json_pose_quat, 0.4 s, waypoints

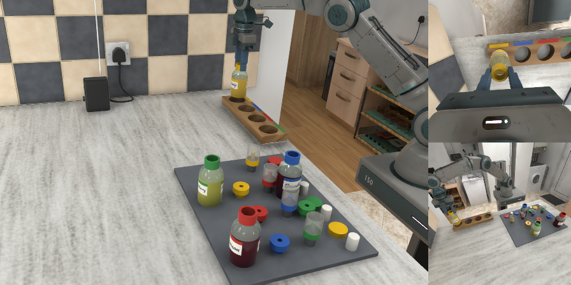R 385 -564 164, -1 -1 -100, -2 100 -1, 36. Camera 961 712 603, -32 -82 -47, -94 33 6
{"arm": {"position": [0.385, -0.564, 0.164], "rotation": [0.003, 0.008, -1.000, 0.004], "gripper": 0.036}}

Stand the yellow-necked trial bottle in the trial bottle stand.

{"arm": {"position": [0.387, -0.564, 0.145], "rotation": [-0.001, -0.001, -1.000, 0.003], "gripper": 0.000}}
